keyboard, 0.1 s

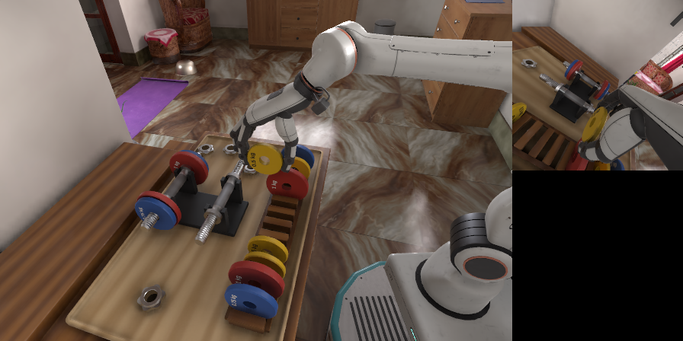R 13 444 564, 0 100 -1, -95 0 30, 86, tips 33 22 179, 32 121 180, 6 138 178, -18 139 173, -40 139 150. Base. Camera 596, -3 65 76, 100 4 0

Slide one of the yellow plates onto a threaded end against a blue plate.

> a18 w15 x15
